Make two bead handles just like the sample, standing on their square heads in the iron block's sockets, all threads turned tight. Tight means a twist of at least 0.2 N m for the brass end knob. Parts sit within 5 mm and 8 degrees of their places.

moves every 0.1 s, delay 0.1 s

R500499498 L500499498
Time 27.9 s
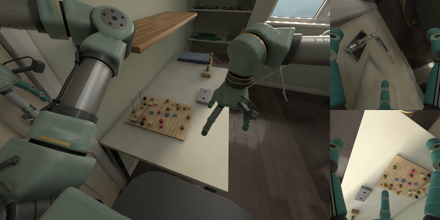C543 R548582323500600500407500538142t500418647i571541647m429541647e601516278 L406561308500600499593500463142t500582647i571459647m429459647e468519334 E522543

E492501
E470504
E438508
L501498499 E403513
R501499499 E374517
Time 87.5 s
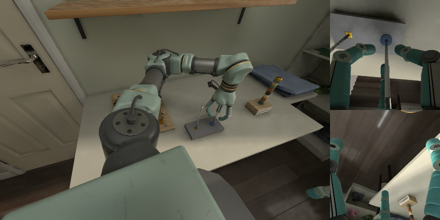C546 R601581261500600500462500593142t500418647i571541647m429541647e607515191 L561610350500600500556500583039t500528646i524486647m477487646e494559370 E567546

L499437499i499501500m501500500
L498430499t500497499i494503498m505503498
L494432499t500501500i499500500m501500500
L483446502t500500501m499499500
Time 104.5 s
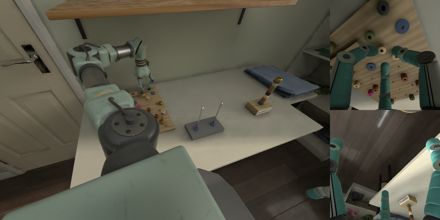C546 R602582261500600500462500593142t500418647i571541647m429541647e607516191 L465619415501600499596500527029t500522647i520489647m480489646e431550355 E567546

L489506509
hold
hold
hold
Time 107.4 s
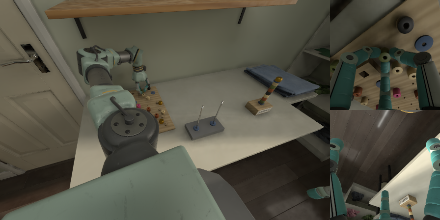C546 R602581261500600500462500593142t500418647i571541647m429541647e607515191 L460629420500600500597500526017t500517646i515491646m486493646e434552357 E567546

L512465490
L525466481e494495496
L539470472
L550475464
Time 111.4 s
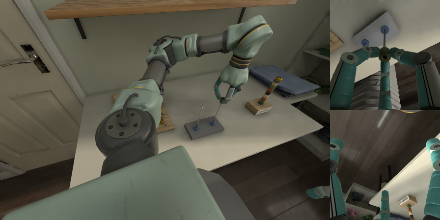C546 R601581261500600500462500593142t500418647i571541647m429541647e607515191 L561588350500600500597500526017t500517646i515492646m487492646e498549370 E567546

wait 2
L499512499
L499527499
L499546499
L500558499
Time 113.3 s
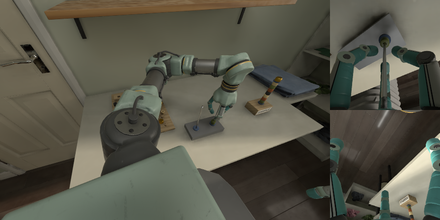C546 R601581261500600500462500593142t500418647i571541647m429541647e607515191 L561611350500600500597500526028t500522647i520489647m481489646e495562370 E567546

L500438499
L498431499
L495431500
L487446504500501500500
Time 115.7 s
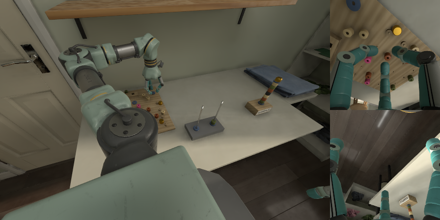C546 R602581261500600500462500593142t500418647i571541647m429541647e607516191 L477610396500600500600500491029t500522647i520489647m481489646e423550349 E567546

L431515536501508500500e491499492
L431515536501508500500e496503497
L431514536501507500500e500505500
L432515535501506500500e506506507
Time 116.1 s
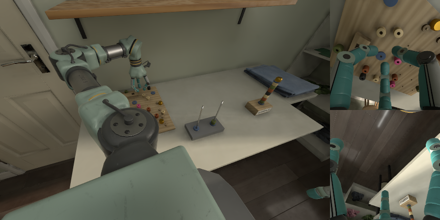C546 R602581261499600500462500593142t500418647i571541647m429541647e607515191 L457615408501600499599499483029t500522647i520489647m481489647e421549347 E567546

L435515534501505501500e511507510
L445516528
L458515522
L473510513
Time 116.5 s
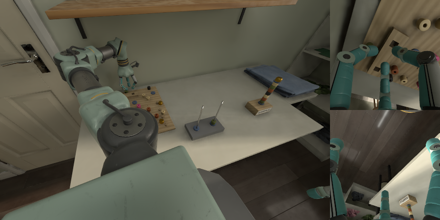C546 R602581261500600500462500593142t500418647i571541647m429541647e607516191 L438620418500600499598499478029t500522647i520489647m481489647e424552350 E567546

hold
hold
hold
hold
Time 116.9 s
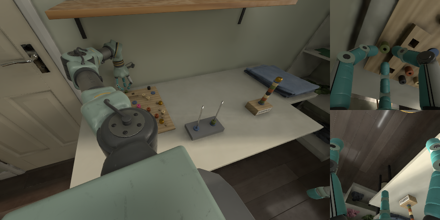C546 R602581261500600500462500593142t500418647i571541647m429541647e607516191 L433622420500600500598500478029t500522647i520489647m481489647e426552351 E567546

hold
L500507498
L500515498
L500521498
L499521498
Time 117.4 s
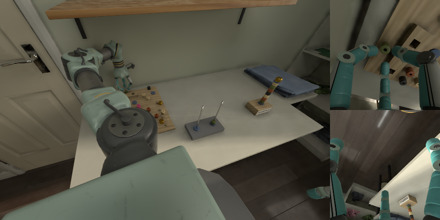C546 R602581261500600500462500593142t500418647i571541647m429541647e607516191 L433625420500600500598500478029t500522647i520489647m481489647e426554351 E567546

L499515499
hold
hold
L500500498t500496500i496502500m503502500
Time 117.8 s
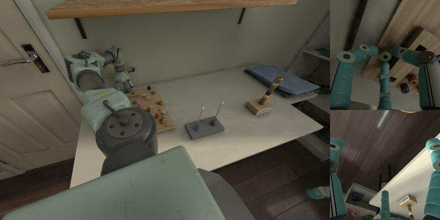C546 R602581261500600500462500593142t500418647i571541647m429541647e607516191 L433630420500600500598500478029t500522647i520489647m481489647e426555351 E567546

Lt500495500i495502500m504502500
Lt500495500i495503500m504502500
Lt500495500i495503500m504503500
Lt500499500i499501500m504503500
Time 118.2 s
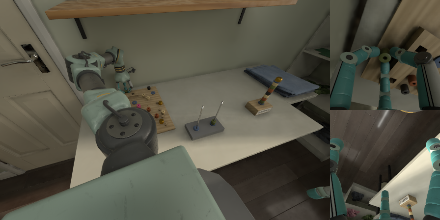C546 R602581261500600500462500593142t500418647i571541647m429541647e607516191 L433630420500600500598500478021t500518647i516491647m484490647e426555351 E567546

Lt500496498i495503497m505503498
Lt500492496i489506494m510505494
Lt500489494i485508491m514507491
L500497499i486508492m513507492
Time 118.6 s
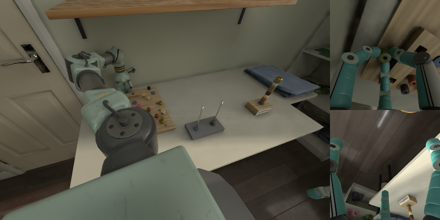C546 R602581261500600500462500593142t500418647i571541647m429541647e607516191 L433630420500600500598500478018t500517646i515491647m485492646e426555351 E567546

L500489499t500490495m512507493
L501479498
L506470494
L514465488500499500500
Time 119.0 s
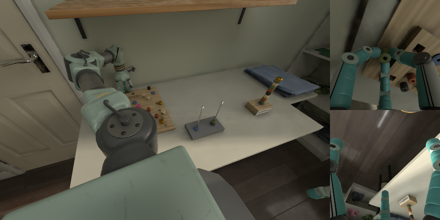C546 R602581261500600500462500593142t500418647i571541647m429541647e607516191 L433628420500600500598500478017t500516646i514491646m485492646e426555351 E567546

L528466477500497500500e485487487
L542470467500496500500e483490485
L552475459500494500500e483494484
L558478456500494500500e487495487
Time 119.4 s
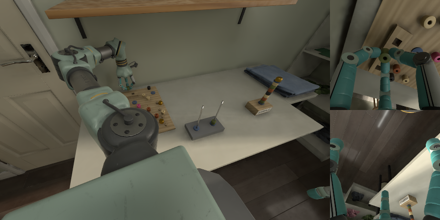C546 R602581261500600500462500593142t500418647i571541647m429541647e607515191 L444617412500600500598501481017t500516646i514491646m485492646e420549346 E567546

L560479454500493499500e492496492
L561480453500493499500e497498497
L561480453499493499500e502499502
L561481452499493500500e507501507
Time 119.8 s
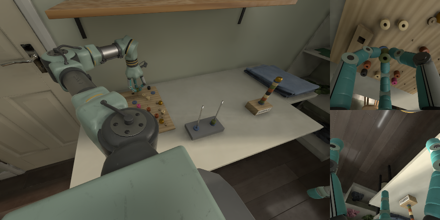C546 R602581261500600500462500593142t500418647i571541647m429541647e607515191 L460612401500600501599500488017t500516646i514492646m485492646e418548344 E567546

L561480453499492500500e511502511
L562481453500492500500e517502516
L562481453500492500500e522503520
L561481453500492500500e526505523
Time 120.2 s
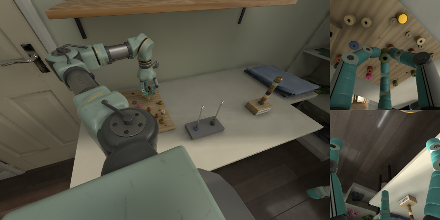C546 R602581261500600500462500593142t500418647i571541647m429541647e607515191 L479607387500600500600500496017t500516646i514492646m485492646e420549346 E567546

L561481453500492499500
L561481453499493499500
L560478454499493499500i487509493m513506494
L559473455499493500500
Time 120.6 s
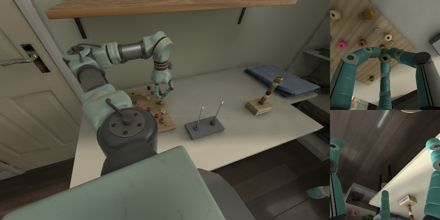C546 R602581261500600500462500593142t500418647i571541647m429541647e607515191 L500601372500600500600500504017t500516646i515492646m485492646e432550355 E567546

L556466457500492500500
L553459458500493500500
L551455459500493500500
L551455460500493500500
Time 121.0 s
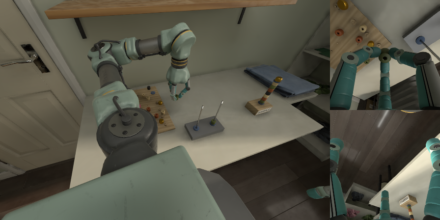C546 R602581261500600500462500593142t500418647i571541647m429541647e607515191 L515592361500600500599500511017t500516646i515492646m486491646e444550363 E567546

L554462458500493500500e580494521
L555470458500494500500e581491516
L548479462
L538485470
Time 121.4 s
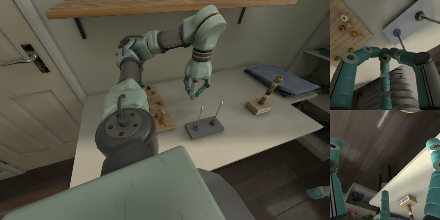C546 R602581261500600500462500593142t500418647i571541647m429541647e607515191 L531581349500600500598500518017t500516646i515492646m486491646e467549370 E567546

L523491480i486508492
L512495489
hold
hold
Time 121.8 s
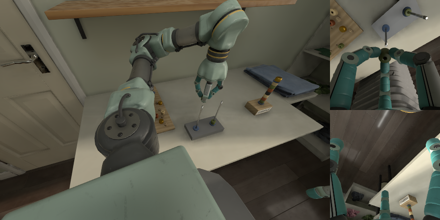C546 R601581261500600500462500593142t500418647i571541647m429541647e607515191 L538579343500600501598500519017t500516646i515492646m486491646e480547371 E567546

hold
hold
L500506498
L500514498
L500519498
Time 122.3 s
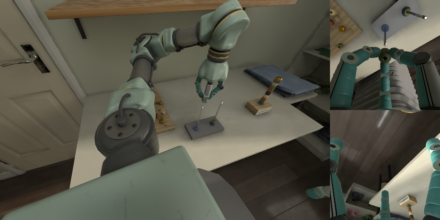C546 R601581261500600500462500593142t500418647i571541647m429541647e607515191 L539580343500600500598500519017t500516646i515492646m486491646e481548371 E567546

L500520499
L500517499
L499514499
L499509498
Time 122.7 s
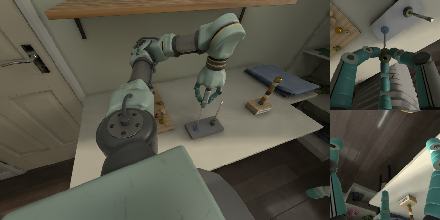C546 R601581261500600500462500593142t500418647i571541647m429541647e607515191 L539586343500600500598500519017t500516646i515492646m486491646e480550371 E567546

hold
hold
hold
hold
L500512499
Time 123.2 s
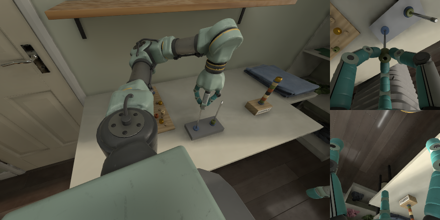C546 R601581261500600500462500593142t500418647i571541647m429541647e607515191 L539588343500600500598500519017t500516646i515492646m486491646e479552371 E567546

L500527499
L499546499
L499558499
L499557499
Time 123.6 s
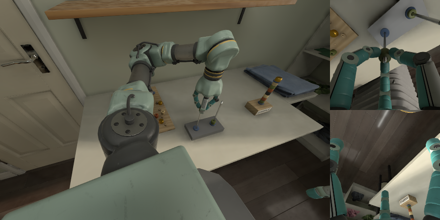C546 R601581261500600500462500593142t500418647i571541647m429541647e607515191 L539599343499600500598500519017t500516646i515492646m486491646e477556371 E567546

L499548499t500493497i489506494m509505495
L499531498t500498499i496502498m503502498
Lt500501500i501500500m499500500
Lt500502500i502499500m498499500
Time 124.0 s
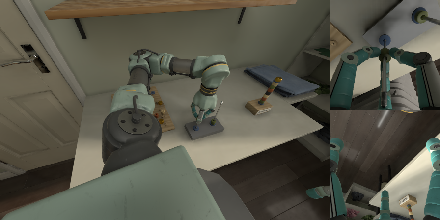C546 R601581261500600500462500593142t500418647i571541647m429541647e607515191 L539611343500600500598500519019t500517646i516491647m485491646e475560371 E567546

Lt500503500i503499500m498498500
Lt500503500i503499500m498498500
Li502499500
Lt500502500i502499500m498499500
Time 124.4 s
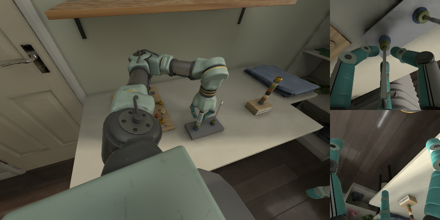C546 R601581261500600500462500593142t500418647i571541647m429541647e607515191 L539612343500600500598500519025t500520646i518490647m483489646e475560371 E567546

L499497499i501499500
L499486499t500501500
L500472499t500501500
L500452499
L500437499m499500500
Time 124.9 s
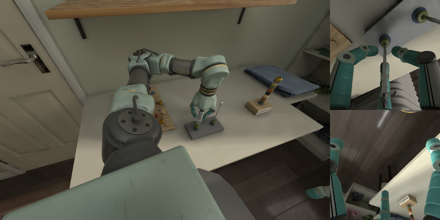C546 R601581261500600500462500593142t500418647i571541647m429541647e607515191 L539609343500600501598500519028t500522646i520489647m481489646e475559371 E567546

L498430499
L494432500
L485448504500502500500
L473467510499505500500
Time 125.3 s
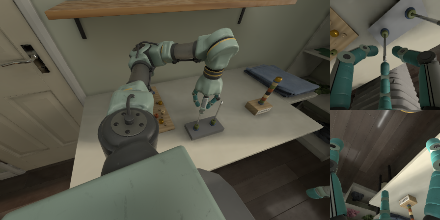C546 R601581261500600500462500593142t500418647i571541647m429541647e607515191 L539590343500600501598500519029t500523646i520489647m480489646e478553371 E567546

L457488517499511500500
L444505523500517500500
L439523525500522500500
L440537524500525501500
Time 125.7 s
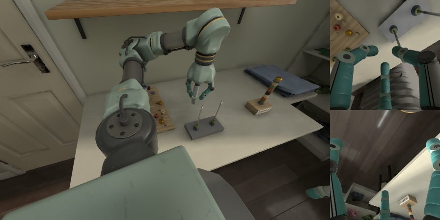C546 R601581261499600500462500593142t500418647i571541647m429541647e607515191 L529583348500600500599500510029t500523646i520489647m480489646e467550370 E567546

L444546523500527501500
L447550522500527500500e431499469
L447552522500527500500e437498467
L446553521500527500500e441496465
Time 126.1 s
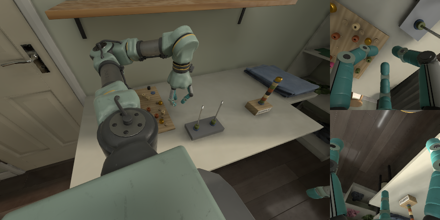C546 R602581261500600500462500593142t500418647i571541647m429541647e607515191 L512596355500600500599500484029t500523646i520489647m480489646e443550362 E567546

L446553521500526500500e448497466
L448552520501523499500
L457545517501517499500
L468537513
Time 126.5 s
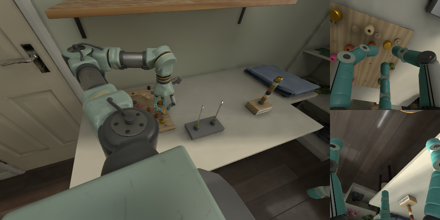C546 R602581261499600500462500593142t500418647i571541647m429541647e607515191 L496612362500600499591500458029t500523646i520489647m480489646e427549352 E567546

L480524507
hold
hold
hold
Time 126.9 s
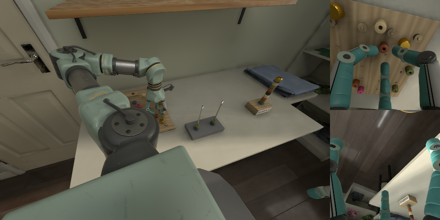C546 R602581261500600500462500593142t500418647i571541647m429541647e607515191 L488622366500600500587500450029t500523646i520489647m480489646e421549347 E567546

hold
hold
L500507499
L500515499
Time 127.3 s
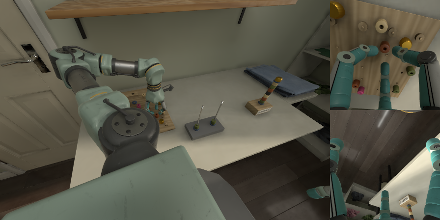C546 R602581261500600500462500593142t500418647i571541647m429541647e607515191 L487622366500600500587500450029t500523646i520489647m480489646e421548347 E567546

L500521499
L499521499
L499515499
hold
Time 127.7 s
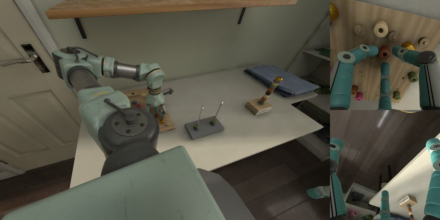C546 R602581261500600500462500593142t500418647i571541647m429541647e607515191 L487629366500600500587500450029t500523646i520489647m480489646e422549348 E567546

hold
L500500499t500497500i496502500m503502500
Lt500491500i495502500m508505500
Lt500496500i495502500m506503500
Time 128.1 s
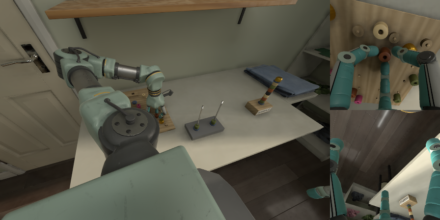C546 R602581261500600500462500593142t500418647i571541647m429541647e607515191 L487630366500600500587500450026t500521646i518490647m481489646e422550348 E567546

Lt500496500i495503500m504502500
Lt500498499i496502498m503502498
Lt500494497i492505495m508505495
Lt500492496i490506494m510506494
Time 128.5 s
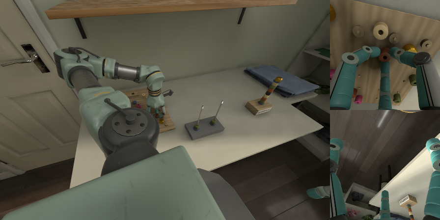C546 R602581261500600500462500593142t500418647i571541647m429541647e607515191 L488630366500600500587500450019t500517647i515491647m485492647e423550348 E567546

hold
L499497499t500493497m509504496
L499490499
L501480499e499499499
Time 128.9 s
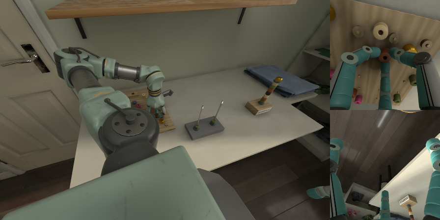C546 R602581261500600500462500593142t500418647i571541647m429541647e607515191 L488630366500600500587500450018t500517646i515491646m485492646e423550348 E567546

L507466497500498500500e502499501
L515454496500495500500e508498506
L528448493500491500500e519499515
L540445490500487500500e530502524
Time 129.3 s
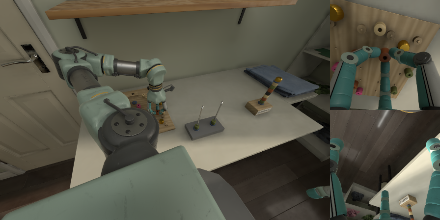C546 R602581261500600500462500593142t500418647i571541647m429541647e607516191 L490621366500600500588500452018t500517646i515491646m485492646e422549348 E567546

L549446488500485500500t500491496i489507494m511506495
L553446487500483500500t500490496i488508494m512507494
L554446487500482500500i487508493
L554446487500481500500
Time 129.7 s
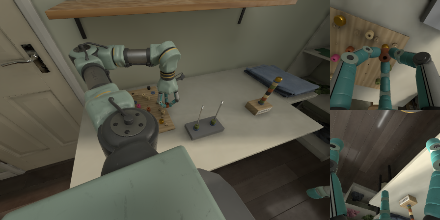C546 R602581261500600500462500593142t500418647i571541647m429541647e607515191 L506603362500600500595500469017t500516646i515492646m485492646e436550358 E567546

L555446487500480500500t500490495m513507493
L556447486499480500500
L559453485499480500500
L562461484499481500500
